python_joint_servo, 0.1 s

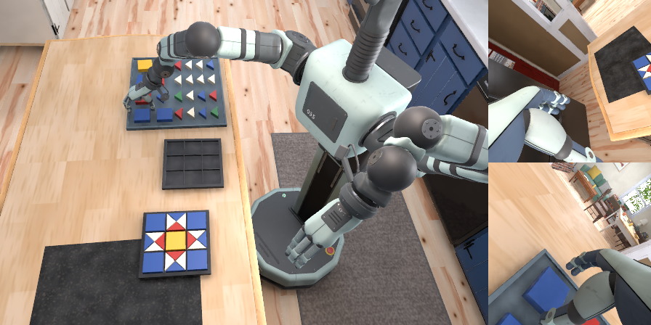R joints 114 8 -52 100 -40 21 10, 500 -493 52, 1 1 -100, 89 -45 0, 67, tips 13 -1 105, 20 79 105, 5 79 105, -9 34 56. L joints 172 45 46 104 73 -26 -39, 474 282 412, -1 1 -100, -100 0 1, 81, tips 13 10 103, 18 -89 104, 3 -89 105, -11 -90 102. Torso joints 827. Base. Camera 760 390 1021, -38 -42 -82, -82 57 8
right.servo_j([1.997, 0.144, -0.907, 1.753, -0.699, 0.366, 0.181])
right.gripper.move(0.067)
right.move_thumb(0.013, -0.001, 0.105)
right.move_index(0.020, 0.079, 0.105)
right.move_middle(0.005, 0.079, 0.105)
right.move_ring(-0.009, 0.034, 0.056)
left.servo_j([3.001, 0.781, 0.804, 1.821, 1.276, -0.456, -0.674])
left.gripper.move(0.081)
left.move_thumb(0.013, 0.010, 0.103)
left.move_index(0.018, -0.089, 0.104)
left.move_middle(0.003, -0.089, 0.105)
left.move_ring(-0.011, -0.090, 0.102)
torso.move(0.827)
base.move(0.000, 0.000, 0.000)

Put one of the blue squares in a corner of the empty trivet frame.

right.servo_j([1.964, 0.159, -0.888, 1.736, -0.689, 0.391, 0.180])
right.move_thumb(0.013, 0.000, 0.104)
right.move_middle(0.005, 0.078, 0.105)
right.move_ring(-0.009, 0.034, 0.055)
left.servo_j([3.017, 0.781, 0.804, 1.821, 1.276, -0.456, -0.674])
